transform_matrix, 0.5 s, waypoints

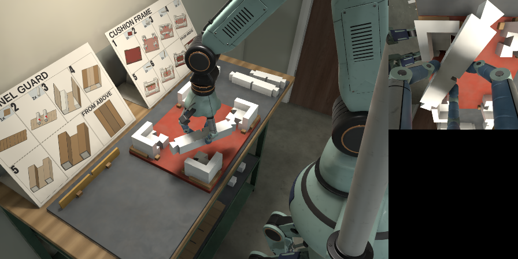R 331 88 135, 0 2 -100, 88 -48 0, 44, tips 0 -33 146, 24 15 146, -25 16 146. Base. Camera -5 645 782, 39 -60 -70, -85 -53 -1
matrix: 0.483 0.876 0.005 0.331 0.875 -0.483 0.016 0.088 0.016 -0.004 -1.000 0.135; gripper: 0.044; thumb: 0.000 -0.033 0.146; index: 0.024 0.015 0.146; middle: -0.025 0.016 0.146
base: 0.000 0.000 0.000

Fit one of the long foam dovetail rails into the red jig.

matrix: -0.005 1.000 0.000 0.312 1.000 0.005 0.008 0.003 0.008 0.000 -1.000 0.098; gripper: 0.029; thumb: 0.000 -0.028 0.145; index: 0.024 0.011 0.146; middle: -0.026 0.012 0.146
